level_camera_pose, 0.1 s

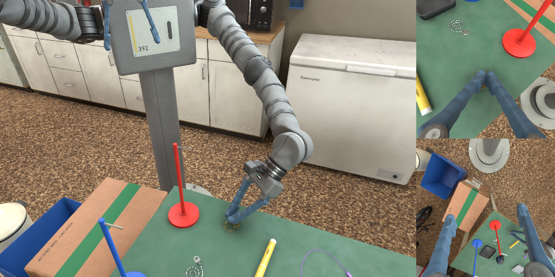R -221 230 792, 0 100 0, 93 0 36, 124. L 48 620 485, -62 74 -27, -36 4 93, 1. Camera 646, -2 59 81, 100 3 0
R445558448500600500593500536124 L512655371438574473464504593001

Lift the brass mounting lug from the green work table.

L512656371439574473464503593000
